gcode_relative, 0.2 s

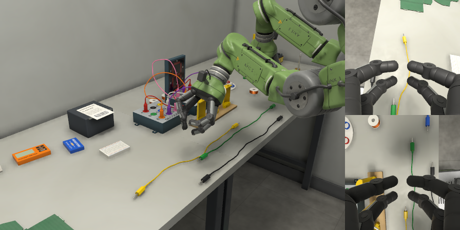R 384 -258 169, 8 -30 -95, -99 6 -11, 11, tips 18 -14 131, 18 14 130, -18 17 147, -18 -17 146. L 396 205 143, 14 68 -72, 99 -6 13, 12, tips 18 14 131, 18 -14 130, -18 -16 146, -18 16 146. Base. Camera -45 869 560, 54 -72 -43, -80 -60 0

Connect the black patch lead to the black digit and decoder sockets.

T1 G91 G1 X-42.1 Y-7.8 Z-5.6 A-4.0 B1.9 C4.0 S11.6
T2 G91 G1 X-33.1 Y12.9 Z-11.3 A6.6 B1.8 C-3.6 S12.0
